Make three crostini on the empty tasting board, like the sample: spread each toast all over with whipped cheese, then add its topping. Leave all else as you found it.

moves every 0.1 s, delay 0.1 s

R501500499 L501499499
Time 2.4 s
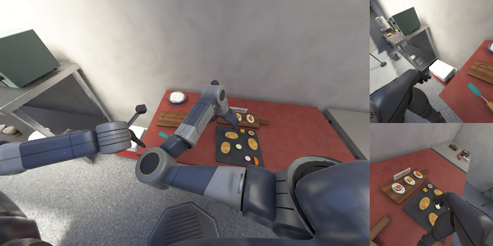C550 R550622352488598518599512499096t515488623i521606624m504606625r487607622l472604602e485585279 L448611320516596522583499444096t515512623i521394624m504394625r487393622l472396602e388562274 E487550

B501503500
B505510499
B510520497
B515530496
B520539495
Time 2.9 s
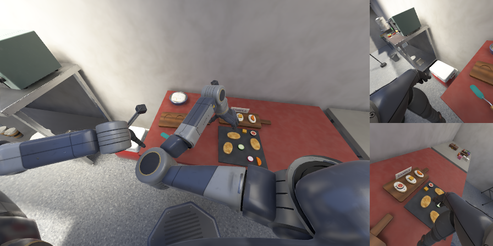C550 R549622352488598518599512499096t515488623i521606624m504606625r487607622l472604602e485585279 L447611321516596522583499444096t515512623i521394624m504394625r487393622l472396602e388562274 E487550

B523546494
B526551493
B528555493
B529557493
B529557493
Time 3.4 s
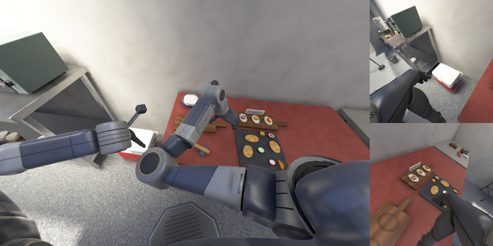C550 R550622352488598518599512499096t515488623i521606624m504606625r487607622l472604602e488585279 L448611321516596522583499444096t515512623i521394624m504394625r487393622l472396602e391562273 E487550

B528556493
B527554493
B525549493
B522542494
B517535496
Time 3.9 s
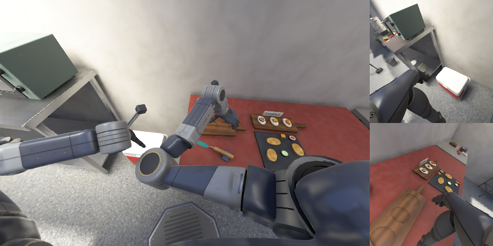C550 R550622352489598518599512499096t515488623i521606624m504606625r487607622l472604602e488585278 L449611320517596522583498444096t515512623i521394624m504394625r487393622l472396602e391562273 E487550

B513527497
B508517498
B503507499
hold
L503499499
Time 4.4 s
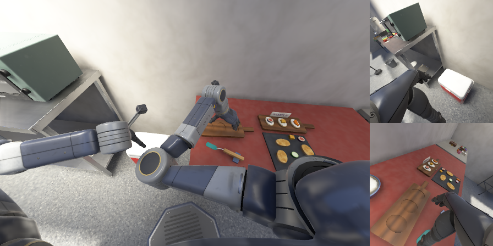C550 R551622352489598518599512499096t515488623i521606624m504606625r487607622l472604602e486585279 L449611320517596522583498444096t515512623i521394624m504394625r487393622l472396602e389562274 E487550

hold
hold
hold
hold
hold
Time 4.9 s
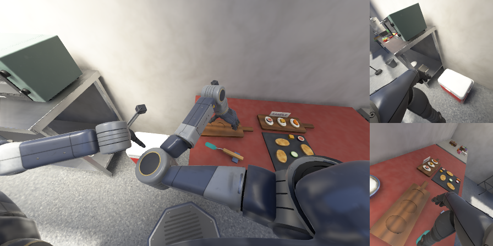C550 R550622352488598518599512499096t515488623i521606624m504606625r487607622l472604602e485585279 L448611320517596522583498444096t515512623i521394624m504394625r487393622l472396602e388562274 E487550

hold
R501502499 L501501499
R501508499e500508501 L501508499e500508500
R500515500e500516501 L501515499e500516500
R501517500e500518501 L501517500e500519500
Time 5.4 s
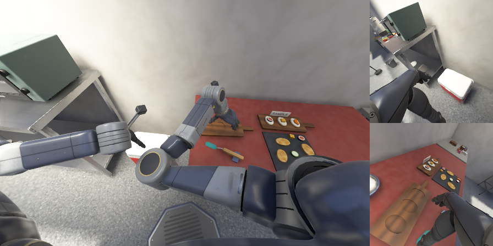C550 R550622352488598518599512499096t515488623i521606624m504606625r487607622l472604602e485584279 L448612320517596522583499444096t515512623i521394624m504394625r487393622l472396602e388561274 E487550

R501513499e500514501 L501513500e500515500
R501506499 L501506499
R501501499
hold
hold
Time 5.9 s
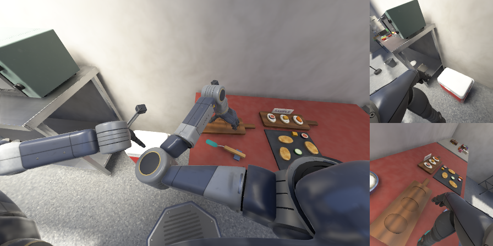C550 R550622352488598518599512499096t515488623i521606624m504606625r487607622l472604602e485585279 L448611320517596522583499444096t515512623i521394624m504394625r487393622l472396602e388562274 E487550

hold
E493499
E471494
E439488
E408482
E390479
E391479
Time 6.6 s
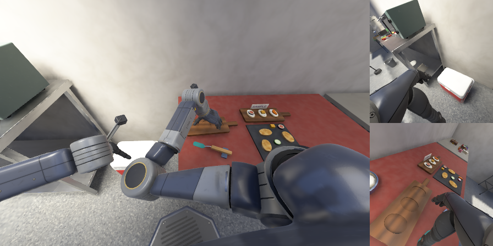C548 R523623359485598516597512520096t515488623i521606624m504606625r487607622l472604602e475586274 L430612306511596525593499463096t515512623i521394624m504394625r487393622l472396602e381563248 E475547

E411483
E444490
hold
hold
hold
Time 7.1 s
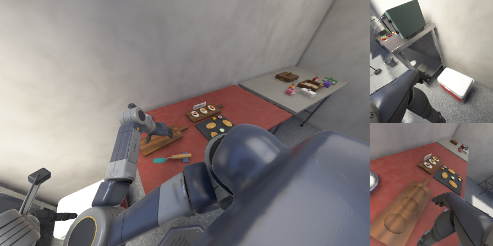C543 R468624355480598508580512559096t515488623i521606624m504606625r487607622l472604602e459588258 L405614269500596528600499505096t515512623i521394624m504394625r487393622l472396602e385564196 E450543

hold
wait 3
Ri499500500m500493500r500499500
Ri497500500m500467494r500480501l501492504
Ri495500500m501445473r501448487l503463506
Rm502451457r502439457l507440486
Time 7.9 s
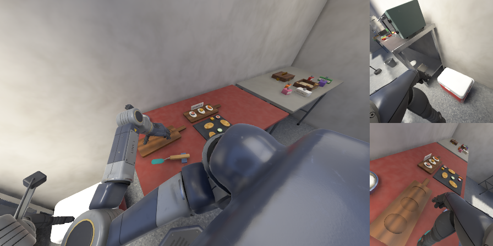C543 R465624354480598507579512560096t515488623i520606624m504593625r487600622l472602603e459588257 L404614267499596528600499507096t515512623i521394624m504394625r487393622l472396602e385564193 E449543

Ri497500500m501475462r502461448l506449460
Rm501493480r502488463l507477456
Rm501498493r501499489l501496475
Rm501499495r500500498
Rm500500496r500500498
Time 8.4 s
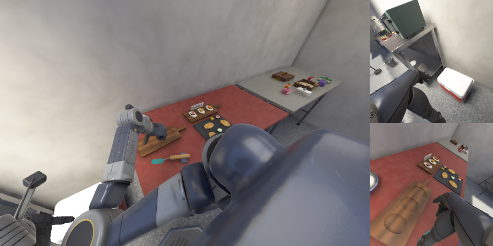C543 R465624354480598507579512560071t515488623i515605624m506544578r490540569l479539564e459588257 L404614267499596528600499507096t515512623i521394624m504394625r487393622l472396602e385564193 E449543

R502500502l500500498
R505502506500500502500r500500498
R509505512500501504500r500500498l500500498e499508515
R515507519500501505500e499511523
R521507526500501506500e498511528
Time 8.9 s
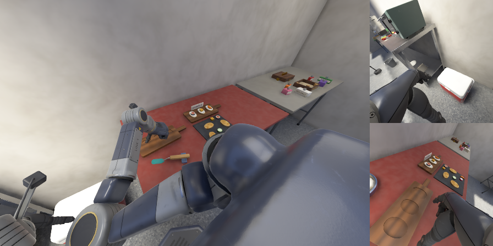C543 R467626358476597507579515560072t515488623i515605624m506544574r490540566l479538561e458589260 L404614267499596528600499507096t515512623i521394624m504394625r487393622l472396602e385564193 E449543

R526507530501502508500l500501499e500513535
R532507534503502509500e503516538
R538506537505502509500e507517541
R545504537507502508500e511518543
R552502536509502507500e516519543
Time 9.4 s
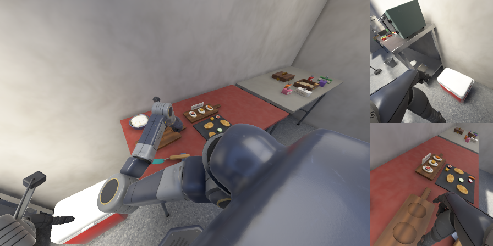C543 R484630377462592513578524558072t515488623i515605624m506544574r490540566l479539560e459597280 L404614267499596528600499507096t515512623i521394624m504394625r487393622l472396602e385564193 E449543

R557499534511502506500e520520542
R561496530512502505500e523519539
R563493524513502503500e526518535
R563491518514503502500e527517530
R560490513514503500500e527516525
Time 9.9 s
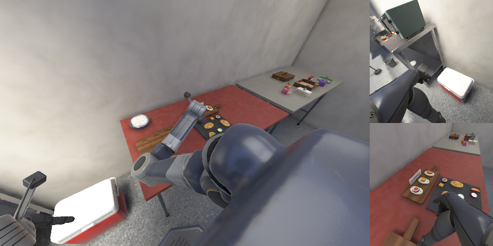C543 R516628394455583533578518560072t515488623i515605624m506544574r490540566l479539560e471607302 L404614267499596528600499507096t515512623i521394624m504394625r487393622l472396602e385564193 E449543

R556489507513503498500e526514520
R549490503511503498500e523512515
R540491500509502498500e520510511
R531492498507502497500
R522494497505502498500
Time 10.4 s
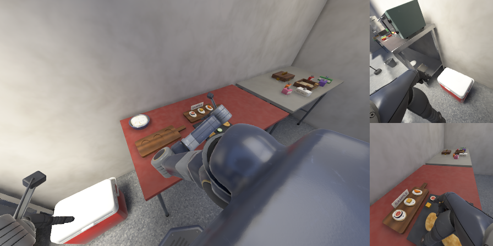C543 R541623398459576550580505559072t515488623i515605624m506544574r490540566l479539560e484614314 L404613267499596528600499507096t515512623i521394624m504394625r487393622l472396602e385564193 E449543

R512497498
hold
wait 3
R501499499
hold
R501498499
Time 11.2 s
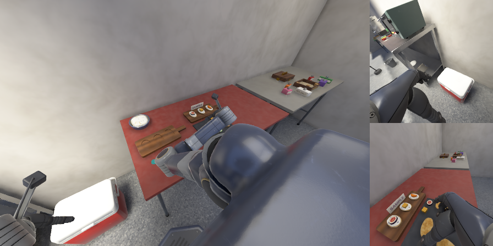C543 R547621398461574554581501558072t515488623i515605624m506544574r490540566l479539560e487615315 L404614267499596528600499507096t515512623i521394624m504394625r487393622l472396602e385564193 E449543

hold
hold
R500508498t500502500i500495501
R500517498501500499500t500505501i500492501
R500527499t500506501i500494501
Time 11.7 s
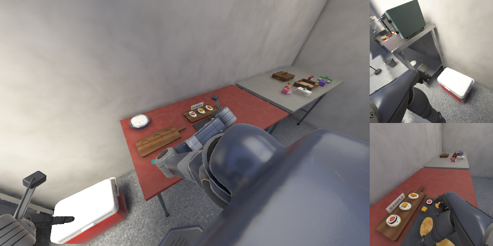C543 R547623397461574554581500558068t515489623i515601625m506544574r490540566l479539560e487615314 L404614267499596528600499507096t515512623i521394624m504394625r487393622l472396602e385564193 E449543

R500533499t500507502i500495501
R501529499t500504500i500499500
R501520499t500502500
R500510499
Ri500501500
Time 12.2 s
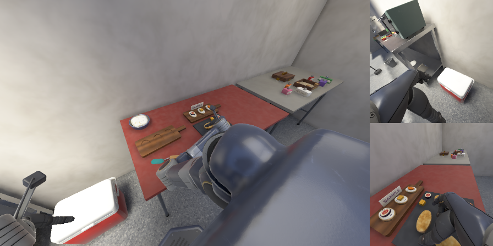C543 R547637397462574555581499558058t515497624i515596625m506544574r490540566l479539560e489622306 L404614267499596528600499507096t515512623i521394624m504394625r487393622l472396602e385564193 E449543

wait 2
R501499499
Re510509493
Re521518485
Re527520482
Re528518483
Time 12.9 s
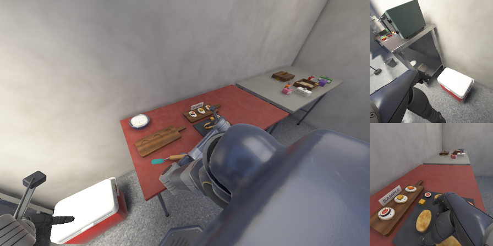C543 R547638397462574555581499558059t515496624i515597625m506544574r490540566l479539560e494626302 L404614267499596528600499507096t515512623i521394624m504394625r487393622l472396602e385564193 E449543

Re527515484
Re526512486
Re524510488
Re522508490
Re520506492
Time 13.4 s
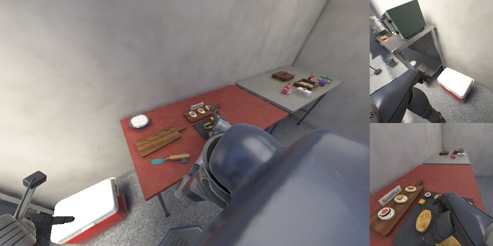C543 R547638397462575555582499558059t515496624i515597625m506544574r490540566l479539560e508634294 L404614267499596528600499507096t515512623i521394624m504394625r487393622l472396602e385564193 E449543

Re518505493
Re513503495
hold
hold
hold
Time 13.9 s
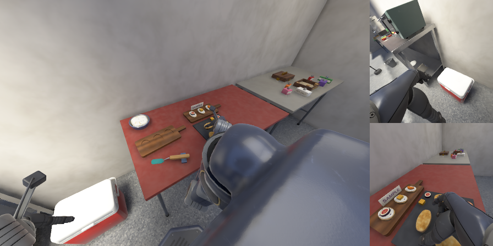C543 R547638397462574555581499558059t515496624i515597625m506544574r490540566l479539560e516636290 L404613267499596528600499507096t515512623i521394624m504394625r487393622l472396602e385564193 E449543

R498505505499500499500
R497512510497501498500
R495517515495502497500
R494519517495502497500
R495517512496501498500
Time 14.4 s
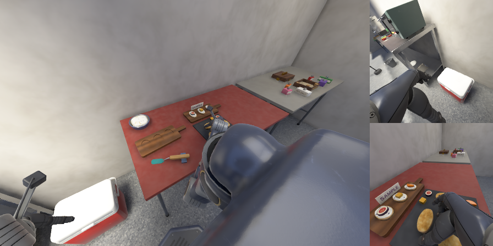C543 R546643402464578552582500557059t515496624i515597625m506544574r490540566l479539560e514635294 L404614267499596528600499507096t515512623i521394624m504394625r487393622l472396602e385564193 E449543

R498514506
R500511502499500499500
R501509499
R501504499
R500501499
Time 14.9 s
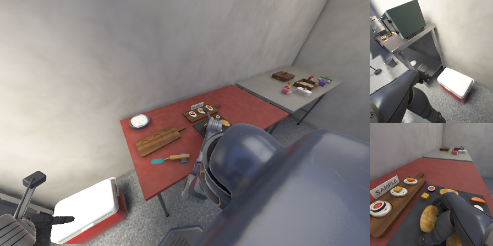C543 R545650405467581549583500556059t515496624i515597625m506544574r490540566l479539560e513635295 L404614267499596528600499507096t515512623i521394624m504394625r487393622l472396602e385564193 E449543

hold
hold
hold
R501501499
R501502499
R501502499
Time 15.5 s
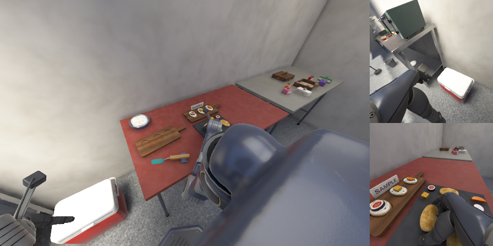C543 R545651405467581549583500556059t515496624i515597625m506544574r490540566l479539560e513635295 L404614267499596528600499507096t515512623i521394624m504394625r487393622l472396602e385564193 E449543

R500502500
R500503500
R500504500
Rt498500500
R500500500i499500500
Rt497501500
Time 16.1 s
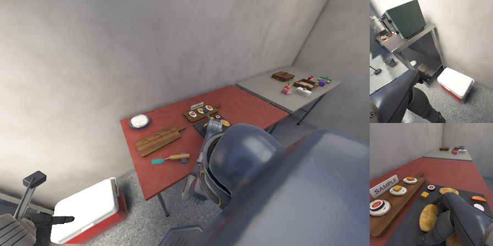C543 R545652406467581549583500556059t517496624i516597625m506544574r490540566l479539560e514635295 L404614267499596528600499507096t515512623i521394624m504394625r487393622l472396602e385564193 E449543

hold
hold
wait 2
R501498499
R501497499t499504500i500495500
R500497499t500505500
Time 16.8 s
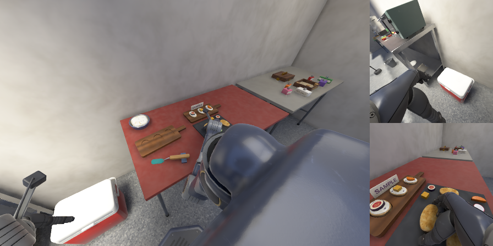C543 R545652405467581549583500556059t515496624i515598625m506544574r490540566l479539560e513635295 L404614267499596528600499507096t515512623i521394624m504394625r487393622l472396602e385564193 E449543

R500498499i500495500
Rt500504500i500495500
Rt500504500i500495500
Rt501500500i500499500
Rt500504501i500496501m500500499
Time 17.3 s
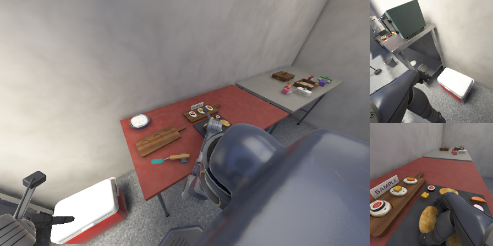C543 R545651405467581549583500556050t515502624i515590625m506544574r490540566l479539560e513635295 L404614267499596528600499507096t515512623i521394624m504394625r487393622l472396602e385564193 E449543

Rt500509501i500491501m500500497r500500498l500500497
Rt500513500i501488500r500500497
Rm500500497r500500497l501500497
Rm500500497r500500497l501501498
Rm500500497r500500497l501501498
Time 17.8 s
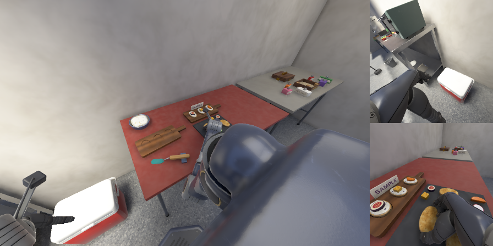C543 R545651405467581549583500556047t515504625i515588625m506544571r490540563l479540556e513635295 L404614267499596528600499507096t515512623i521394624m504394625r487393622l472396602e385564193 E449543

Rm500500497r500500497l500500498
Rm500500497r500500497l500500498
R500496499
R500492499m500500497r500501498l500501498
R497486499500498500500
R494481497500495500500
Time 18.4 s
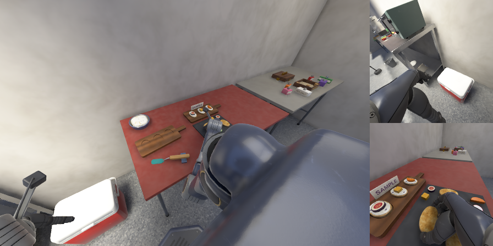C543 R545650405467581549583500556046t515505625i515588625m506544566r491540559l479540553e513635296 L404614267499596528600499507096t515512623i521394624m504394625r487393622l472396602e385564193 E449543

R486479494500490500500m500501498r499501499l500501499
R478478491500486500500
R472481489500483500500
R469485488500482500500r500501499
R467489488500482500500
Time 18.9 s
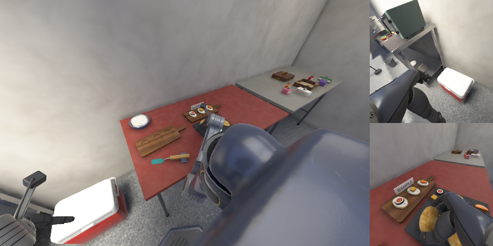C543 R535639401458581541569500572047t515505625i515588625m506545563r490541557l478542551e513634297 L404614267499596528600499507096t515512623i521394624m504394625r487393622l472396602e385564193 E449543

R465492487500482501500
R464496486500481501500
R463498486500481500500
R464499487500482500500
R463500487500482501500
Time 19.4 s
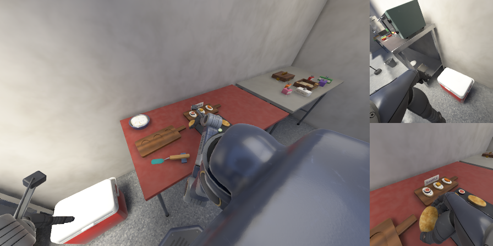C543 R514635394446581523540500592047t515505625i515588625m506545563r490542556l478542551e514635293 L404614267499596528600499507096t515512623i521394624m504394625r487393622l472396602e385564193 E449543

R463500486500482501500
R464499487500482500500
R464499487500482500500
R463499487500481500500
R463500487500481500500
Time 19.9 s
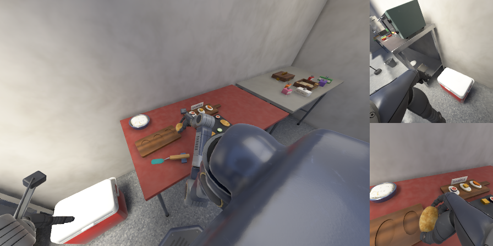C543 R493635386441581504507500600047t515505625i515588625m506545563r490542556l478542551e514635293 L404614267499596528600499507096t515512623i521394624m504394625r487393622l472396602e385564193 E449543

R462500487500482501500
R462500487500482501500
R462501486500482500500
R463503486500482500500
R463505487500482500500t501510500r500501499
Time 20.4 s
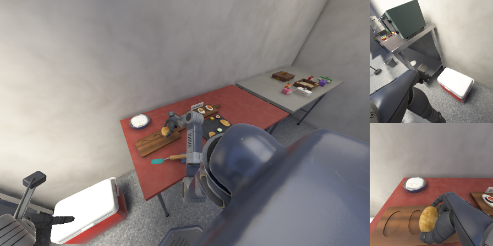C543 R472636378444581483471500596047t515505625i515588625m506545563r490542556l478542551e512634295 L404614267499596528600499507096t515512623i521394624m504394625r487393622l472396602e385564193 E449543

R466507489500484500500
R471508490500486501500
R479508492500489501500
R487506494500493500500
hold
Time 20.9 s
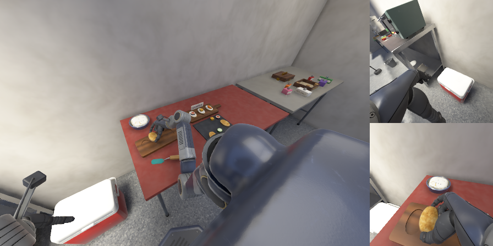C543 R456640372450581468446500584047t515505625i515588625m506545563r490543556l478542551e508632299 L404614267499596528600499507096t515512623i521394624m504394625r487393622l472396602e385564193 E449543

R499500499
hold
hold
R494503494
R486506489
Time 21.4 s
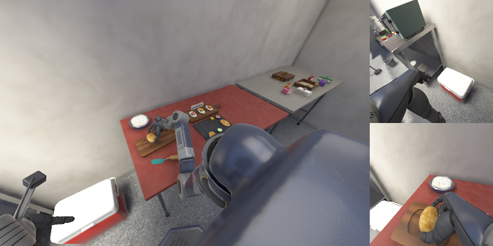C543 R453641371452581466443500582047t515505625i515588625m506545563r490543556l478542551e508632299 L404614267499596528600499507096t515512623i521394624m504394625r487393622l472396602e385564193 E449543

R483508486
R484510487501500501500
R489510492
R496509497t501507500i500493500
R500505499t500502500i500498500
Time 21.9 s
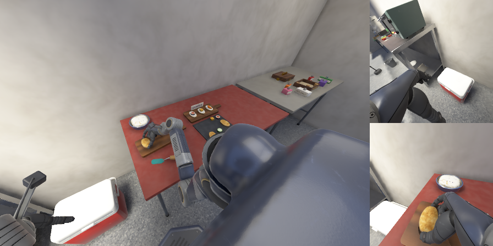C543 R445647366451581467443499582047t515505625i515588625m506545563r490543556l478542551e509634294 L404614267499596528600499507096t515512623i521394624m504394625r487393622l472396602e385564193 E449543

R501502499t500499500i500501500
Rt500498500i500502500
Rt500497500i500503500
Rt500496500i500504500
Rt500495500i500506500m500499505r500500503l501498502
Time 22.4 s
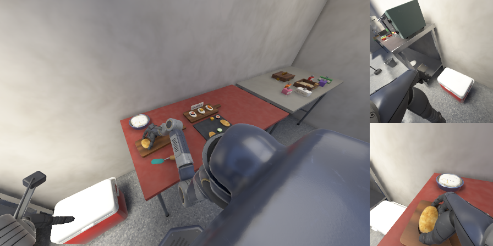C543 R445648365451581467443499582052t515501624i515591625m506545563r490543556l478542551e510634293 L404614267499596528600499507096t515512623i521394624m504394625r487393622l472396602e385564193 E449543

Rt500497500i500504500m500499506r500499503l500499502
Rm500500506r500498507l500498505
Rm500500506r500499504l500499504
Rm500500505
Rr500500502l500500502
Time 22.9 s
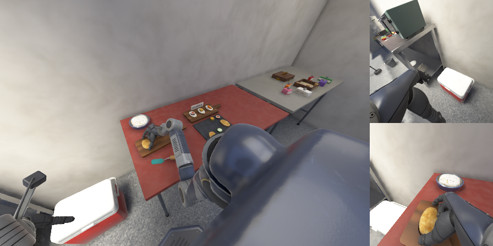C543 R445648365451581467443499582058t515497624i515596625m506544571r490541562l478540556e510634293 L404614267499596528600499507096t515512623i521394624m504394625r487393622l472396602e385564193 E449543

Rm500500502
Rr500500502l501500502
Rr500500502
R501498499
R502490500l500500501
R505483500499502501500r500499501
R513481500498508503500
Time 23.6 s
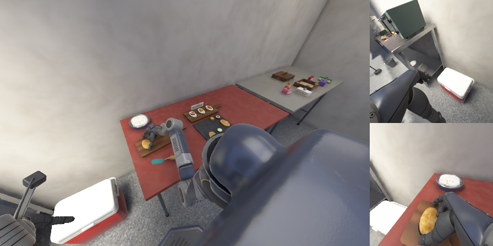C543 R446646365451581467443500582058t515497624i515596625m506544574r490541565l479539559e509634294 L404614267499596528600499507096t515512623i521394624m504394625r487393622l472396602e385564193 E449543

R522483500497513506500
R529485500497515507500
R533486500497517507500t500504500i500495500
R535490500498518506500t500512500i500488500
R536493499499518505500t500505501i500496501m500500499r500500499
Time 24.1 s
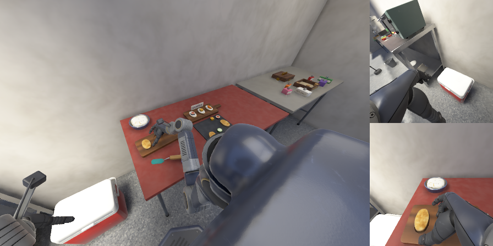C543 R457637366437574476464499593056t515498624i515595625m506544574r490540566l479539560e515636287 L404614267499596528600499507096t515512623i521394624m504394625r487393622l472396602e385564193 E449543

R537496499500518504500t500501500i500498500m500499500r500501500
R538498500501518503500t500503500i500497500m500500501
R538499500501518502500t500502499i500498499m500500501
R538500500500518502500t500503500i500497500
R537500499501518503500t499500500i500499500r500499500
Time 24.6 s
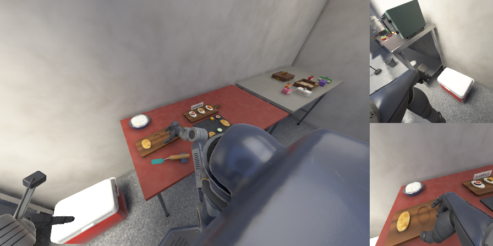C543 R477635367427569501499497600043t515507625i515586626m506543575r490541566l479539560e527638272 L404614267499596528600499507096t515512623i521394624m504394625r487393622l472396602e385564193 E449543

R537500499501519503500t500505500i501494500m500500499r500500499l500500499
R537500499501519503500t500502500i500499500r500499500l500499500
R536500500501518502500t500503500i500497500
R535501500501518502500t500499500i500502500
R535500500501518503500
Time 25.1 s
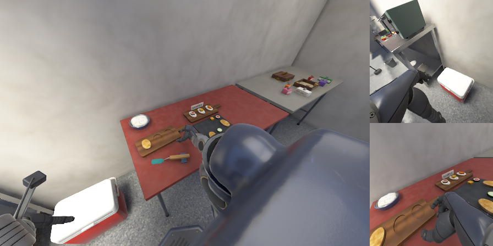C543 R498635368429565528534497594038t515510625i515583626m506543574r490540566l478539560e537635258 L404614267499596528600499507096t515512623i521394624m504394625r487393622l472396602e385564193 E449543

R536500499501519503500t500499500i500502500r500501500
R536500499501519502500
R536500500501519502500
R536500501501518502500
R537501501501518502500
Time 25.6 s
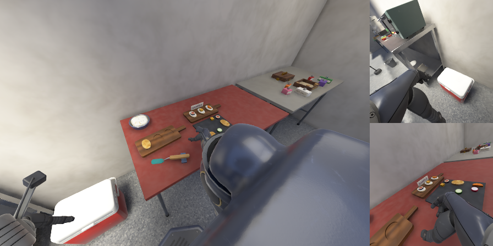C543 R518635369441561553565498576040t515509625i515584626m506543574r490540566l478539560e538631248 L404614267499596528600499507096t515512623i521394624m504394625r487393622l472396602e385564193 E449543

R537503500500519502500
R536504500500519502500
R534506501499519501500
R531508501498518500500
R528510501498517500500
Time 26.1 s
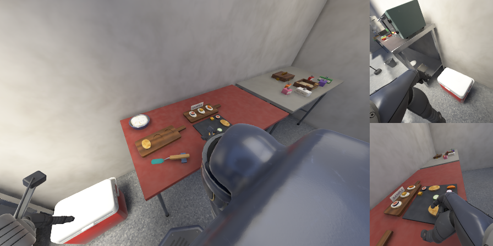C543 R537636370459559569586500551040t515509625i515584626m506543574r490540566l478539560e532631247 L404614267499596528600499507096t515512623i521394624m504394625r487393622l472396602e385564193 E449543

R522509501498514499500
R515506500498509499500
R507503500499505500500
hold
R501500499
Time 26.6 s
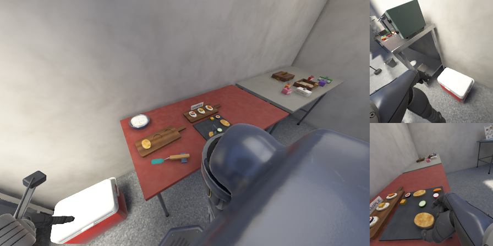C543 R549640371478562575596500528040t515509625i515584626m506543574r490540566l478539560e529633250 L404614267499596528600499507096t515512623i521394624m504394625r487393622l472396602e385564193 E449543

hold
R500500500
R500503506499499499500
R499508512497499499500
R499512518495499499500
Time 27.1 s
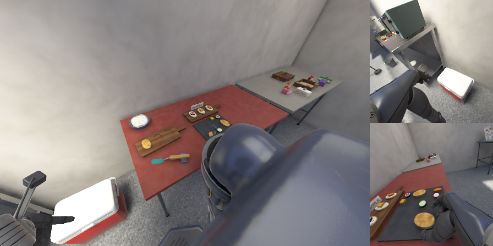C543 R549641372478562575596500528040t515509625i515584626m506543574r490540566l478539560e529633251 L404614267499596528600499507096t515512623i521394624m504394625r487393622l472396602e385564193 E449543

R499514521494499498500
R499513516495499498500
R500510508
R501509502499500500500
R501508500
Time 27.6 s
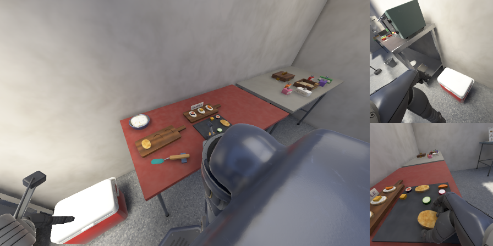C543 R548649381479569569596500530040t515509625i515584626m506543574r490540566l478539560e527636262 L404614267499596528600499507096t515512623i521394624m504394625r487393622l472396602e385564193 E449543

R500505500
hold
hold
Rt500503500i500496500
Rt500504500i500495500
Rt500504500i500495500
